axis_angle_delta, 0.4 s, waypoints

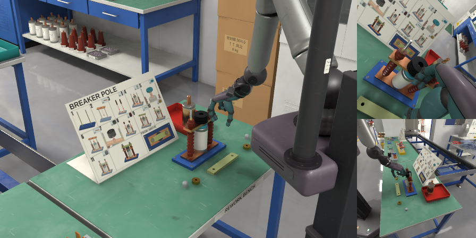R 487 56 976, -1 1 -100, 91 42 0, 45, tips 15 17 125, 24 77 125, 6 77 126, -10 40 66, -21 39 60. Camera -733 795 1756, 80 -37 -48, -42 -91 1

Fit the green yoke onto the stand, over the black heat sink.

position: -3.4 0.0 -12.9; rotation: -0.71 -0.69 -0.14 0.7; gripper: 4.6; thumb: 0.0 0.0 0.0; index: 0.0 0.0 0.0; ring: 0.0 0.0 -0.1; little: 0.0 0.0 0.0
